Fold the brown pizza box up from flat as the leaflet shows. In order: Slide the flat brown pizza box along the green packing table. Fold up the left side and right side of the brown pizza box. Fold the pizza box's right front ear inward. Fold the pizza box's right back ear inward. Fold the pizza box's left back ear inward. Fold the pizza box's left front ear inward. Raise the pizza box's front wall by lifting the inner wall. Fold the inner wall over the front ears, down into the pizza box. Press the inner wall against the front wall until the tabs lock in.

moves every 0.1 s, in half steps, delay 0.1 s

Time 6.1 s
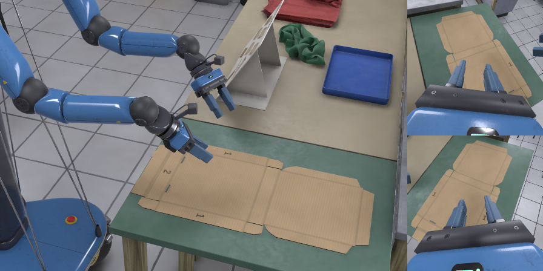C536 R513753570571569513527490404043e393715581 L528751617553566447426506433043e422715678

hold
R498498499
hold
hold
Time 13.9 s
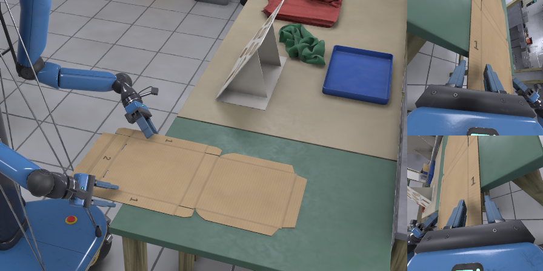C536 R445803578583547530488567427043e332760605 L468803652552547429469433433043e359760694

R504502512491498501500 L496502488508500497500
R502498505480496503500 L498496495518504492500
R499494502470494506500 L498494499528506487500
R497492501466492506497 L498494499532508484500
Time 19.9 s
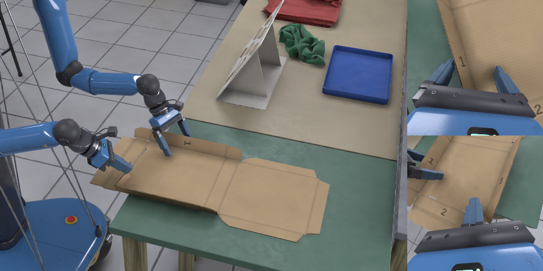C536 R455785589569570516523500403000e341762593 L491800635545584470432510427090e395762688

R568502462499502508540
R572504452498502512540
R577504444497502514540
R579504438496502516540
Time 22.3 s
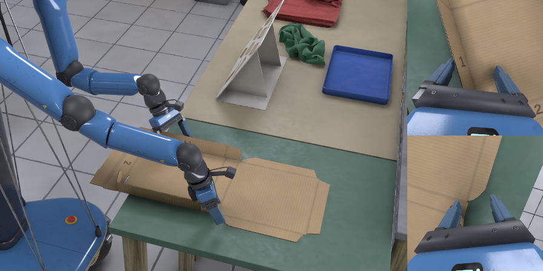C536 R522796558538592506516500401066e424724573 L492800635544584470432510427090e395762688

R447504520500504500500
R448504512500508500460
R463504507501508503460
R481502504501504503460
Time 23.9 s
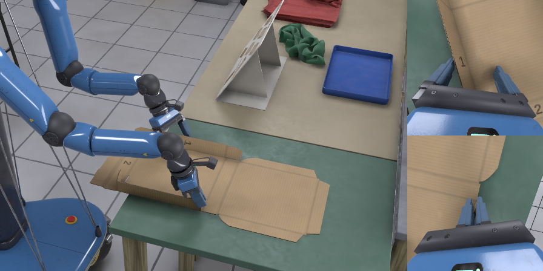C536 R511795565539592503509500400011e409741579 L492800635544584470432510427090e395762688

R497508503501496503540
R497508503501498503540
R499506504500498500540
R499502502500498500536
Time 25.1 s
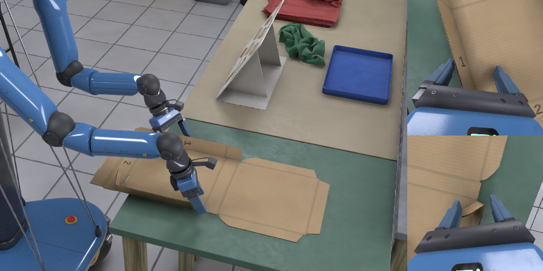C536 R510795565538592504511500401066e409742579 L492800635544584470432510427090e395762688

R477442504501494492500 L523452496
R464450510498494489500 L533436493501500498476
R446478522492494486500 L550442487
R431506536487496484500 L569456481
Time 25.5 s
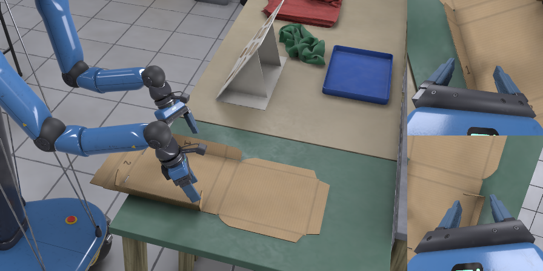C536 R504784567545589505515498401073e402747580 L498790634545584471432511427090e400761686

R433526534489498485500 L584478487500498504500
R442534527493498491500 L589494498502498507500
R459548518495498496500 L596502513501500509500
R472558513 L600504523502500511500
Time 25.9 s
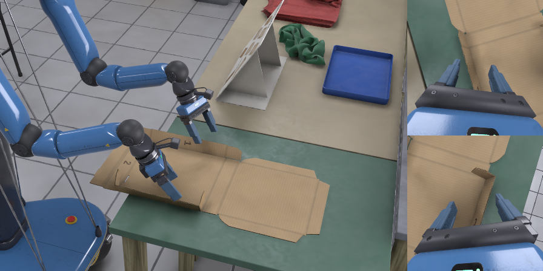C536 R491788573553585500516490402090e383757586 L514785632543586472433509427066e417755679

R483552504 L601504532501498513500
R493538502 L597506533501498513500
R498526499 L584508532502500511500
R500518500 L571510527502500511500
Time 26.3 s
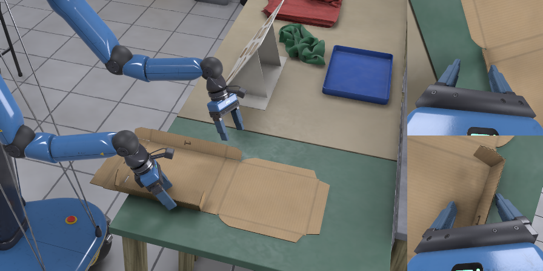C536 R487799574553585500517489402090e377759587 L535787638534590473432503426066e439742677

R500514500 L549518519
L532528506501500503500
L519540490
R498514499 L512540475
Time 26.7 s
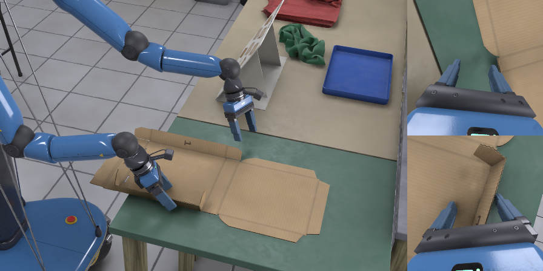C536 R487800574554584501517490402089e377759587 L547791642529592473432500427066e453728677

L502528456
L495510440
L481502439
L467504447
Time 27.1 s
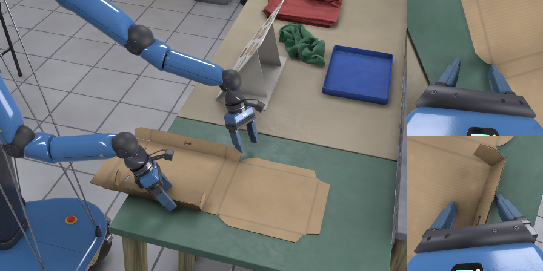C536 R487800574554584501517490402089e377759587 L548796633529592474432500427066e457720671

L454506469
L445504494
L443504510499496502500
L448504519499492502460
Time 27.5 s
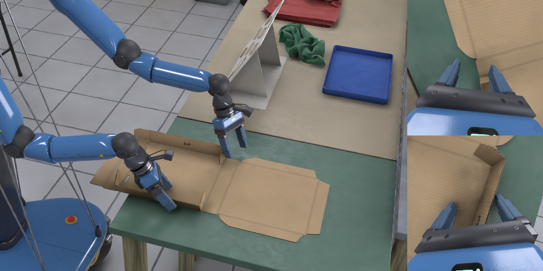C536 R487800574554584501517491402089e377759587 L537796626529592474432500426066e447732670

L461504517500494500460
L477504510502494501460
L489502500
L495502492500500500460
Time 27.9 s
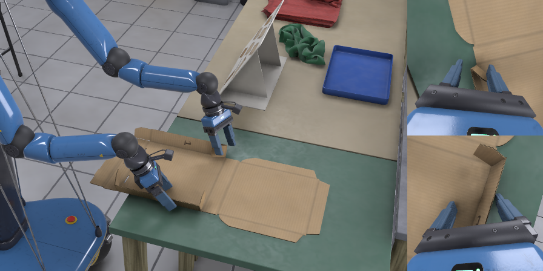C536 R487800574554584501516490402089e377759587 L530796629530592475436500423056e438742673

L497502490500500500466
L496504488
hold
hold
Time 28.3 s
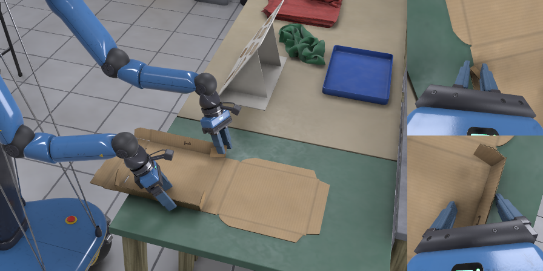C536 R487800574554584501517490402089e377759587 L529795627531592475437500423023e437742672

L496504499
hold
hold
L496504499501502503496
hold
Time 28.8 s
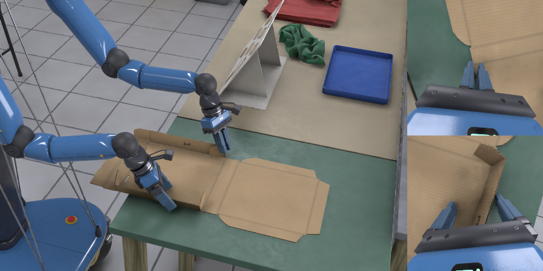C536 R487800574554584501517491402089e377759587 L529795627531592475437500422012e437742672

hold
L496504499499504502540
L496504499499504502540
L496506500499504502540
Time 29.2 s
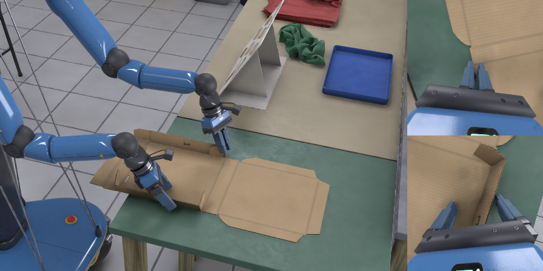C536 R487800574554584501517491402089e377759587 L529795627531592475437500422012e437742672

L496506500501504503540
L500502500502502501540
L503500499500500500530
hold
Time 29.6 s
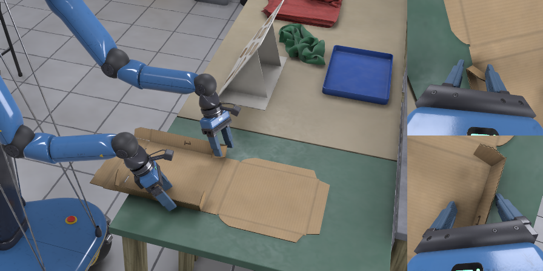C536 R487800574554584501516491402089e377759587 L528796627530592476436500423057e437742672

hold
L502496501
L497468503499504497500
L488438508495506496460
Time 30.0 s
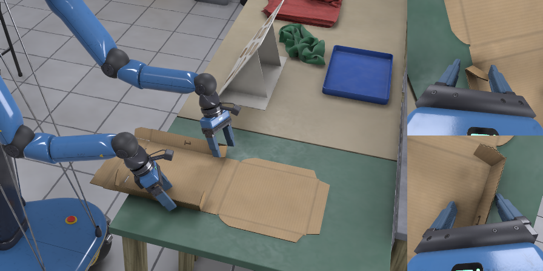C536 R487800574554584501517491402089e377759587 L528795627530592475436500423066e437742672

L478438513494506493460
L468458518492504493460
L455480523492504493500
L444496530490506492460
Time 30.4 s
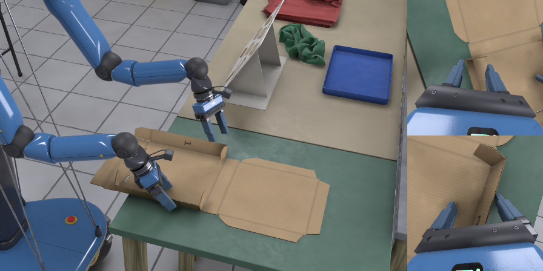C536 R487800574554584501517491402089e377759587 L522783630535589469433500425043e431747676

L433504536491506490464
L422506541489504489500
L414508546489504489500
L407508548489504489500
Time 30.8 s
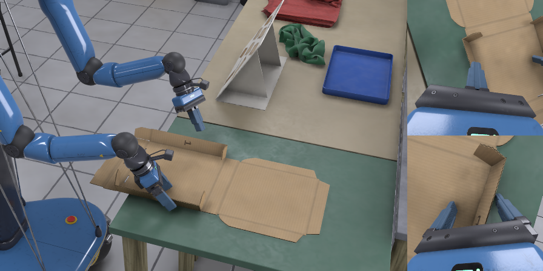C536 R487800574554584501517491402089e377759587 L506783639540583461431500428000e414757684

L405508547488504491500
L407510548488504491500
L409512547491502490500
L413514544491502490500
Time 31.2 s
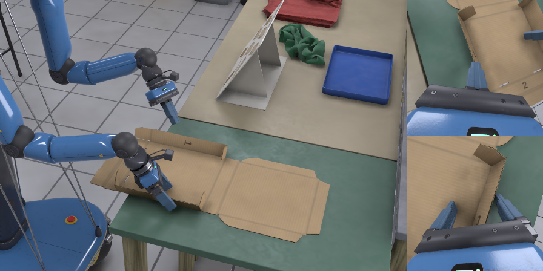C536 R487800574554584501516490402089e377759587 L485784649545576454429500430000e388763693

L421514538492502493500
L431514536493502495500
L444516528495502496500
L459522518497502497500
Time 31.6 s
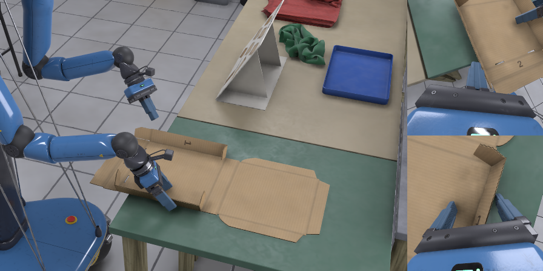C536 R487800574554584501516490402089e377759587 L470786657549571449428500431000e364761697

L472538506
L482554495
L481546482
L477526472
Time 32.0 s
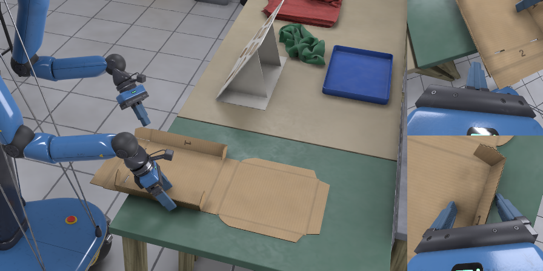C536 R487800574554584501516490402089e377759587 L462796658549570448427500431000e355758697

L475506460
L481494450
L495490447
L512490447
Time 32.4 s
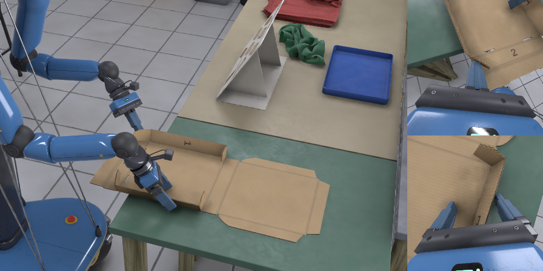C536 R487800574554584501516490402089e377759587 L457796649549570448427500431000e352757703

L529492453
L542498463
L552506477
L553510490
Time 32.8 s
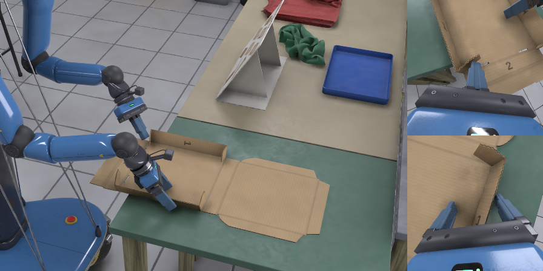C536 R487800574554584501516490402089e377759587 L463795641549570448427500431000e362760704

L536508496
hold
hold
hold
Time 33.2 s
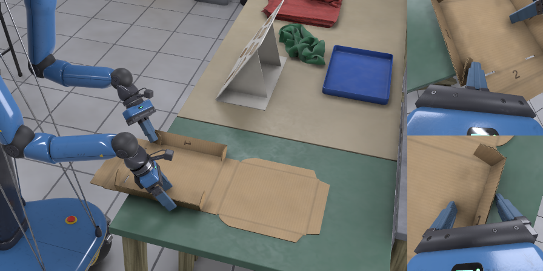C536 R487800574554584501517491402089e377759587 L470797639549570448427500431000e368761701

hold
hold
hold
L503504499
hold
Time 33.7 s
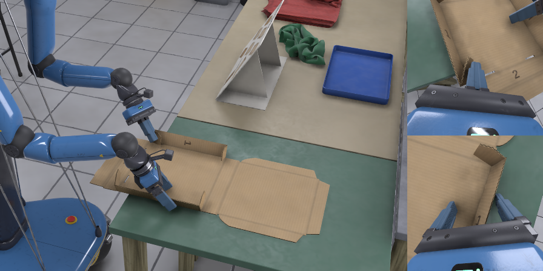C536 R487800574554584501516491402089e377759587 L470797639549570448427500431000e368761701

hold
hold
R500514500497502501500 L472496513496504499500
L441492525495508496540
R498512499 L427494530497510492540
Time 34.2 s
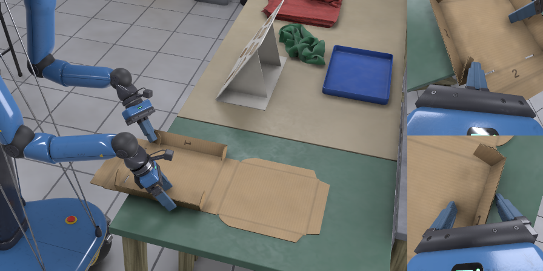C536 R487800574554584501516491402089e377759587 L468796640549569447426500432000e365761702

L424500525499514491540
L416508506502516488540
L408512488505518482540
L407516479507518481539
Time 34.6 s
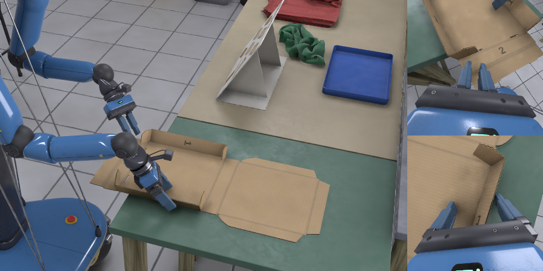C536 R487800574554584501516491402089e377759587 L450796645548565442420505440026e348754708

L413522482506516483500
L426534491504512491500
L439546502502506494500
L464552504504508491500
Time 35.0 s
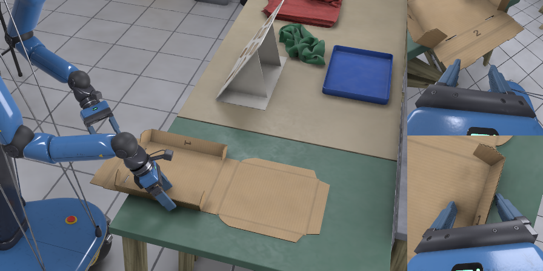C536 R487800574554584501516491402089e377759587 L431801642549562439415517450065e344747728

L490554498505516487500
L508548495506516485500
L518538492505514487500
L532522489503508493500
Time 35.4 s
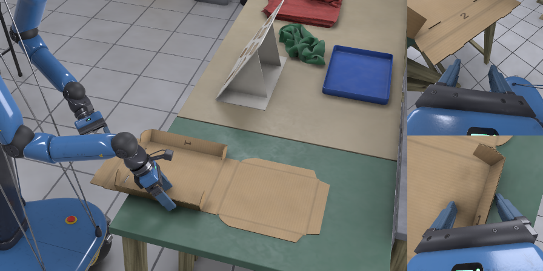C536 R487800574554584500516491402089e377759587 L427811642549560437413525457065e347747731

L544506487
R500514500 L531484492501504498500
L508464501504510495500
R500514500497498503500 L495452507509518493500
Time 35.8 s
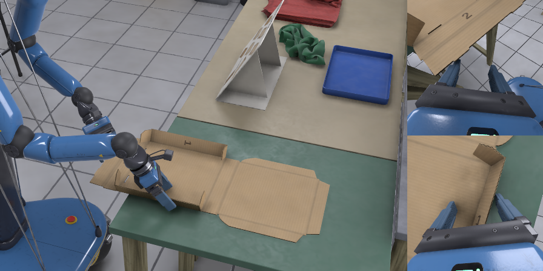C536 R487800574554584501516491402089e377759587 L434814640548559435412531463065e346750722

L494448510510522491500
R502514501497496503500 L498450512511526489500
R502514501497494503500 L505454508511528489500
R502514501495494502500 L512458507511530489500
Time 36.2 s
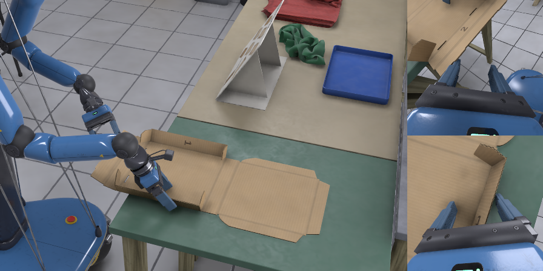C536 R487800575554584501517491402089e378759587 L433805641543560433410538477065e339748717

R504514501496494500500 L516462508511530487500
R504514501497492501500 L520468510509530486500
R504514501497492503500 L522472509509532486500
R504514501497492503500 L525476507509532488500
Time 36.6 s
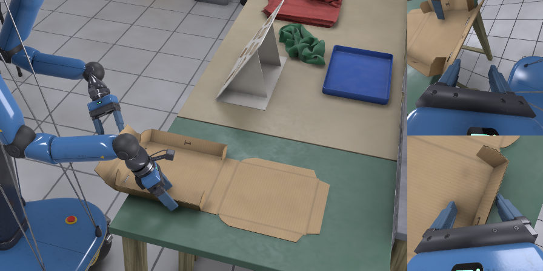C536 R488800575553584505522491403089e379759586 L435795644531563429412548504065e340751705

R504514501497492503500 L525480507509530488500
R504514501497490503500 L527484508507530488500
R504514501497490503500 L528486506505530487500
R502514501497492501500 L528488506505530487500
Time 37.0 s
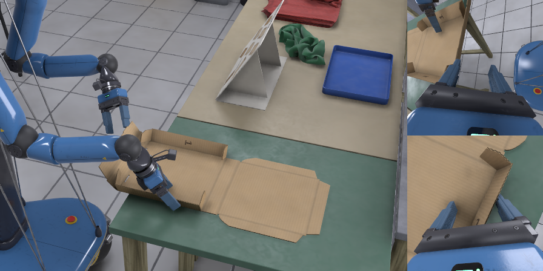C536 R489800575552585508528492404089e380758586 L440791645522565427419554525065e350756698

R502514501496490500500 L528490506505530487500
R504514501495490502500 L529492507503530486500
R504514501497490503500 L529494507503530486500
R504514500497490503500 L530496505503530486500
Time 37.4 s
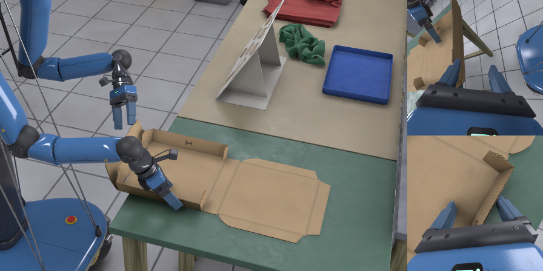C536 R489800576551585511534492406090e382758585 L445789647511566426433560544065e362760695

R504514501495488502500 L530500505503530486500
R504514501495488502500 L530500505501530485500
R502514501497488503500 L531502503501530485500
R502514501497488503500 L532502501501530485500
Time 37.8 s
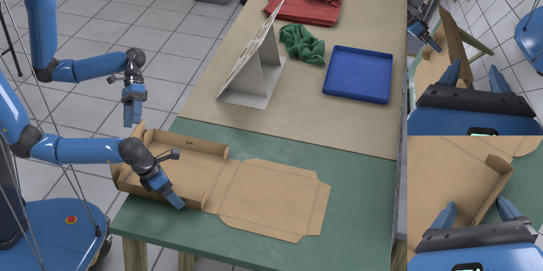C536 R490800576549586515540493409090e384757584 L452788649499567426456566561065e374762694

R502514501495490502500 L532502501501530485500
R502514501495492502500 L533504502499530485500
L534506500498530484500
R500514500496494500500 L532506500497528486500
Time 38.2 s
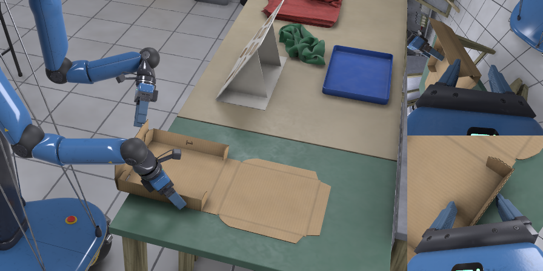C536 R491800577548586517544493411090e385756584 L457788649490568427476569568065e386763694

L530508501499524487500
R500514500 L520506499499514491500
hold
hold
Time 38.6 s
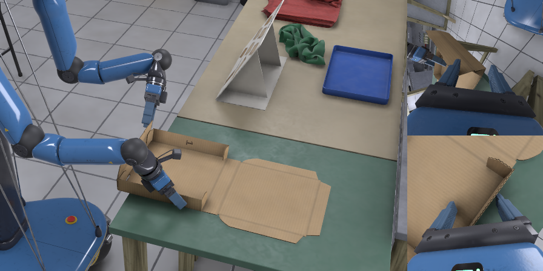C536 R491800577548586518545493411090e385756584 L463789650482568429499572569065e395762694

hold
L511506494498510489500
L519510490495520479500
R500516500 L518508486498516484500
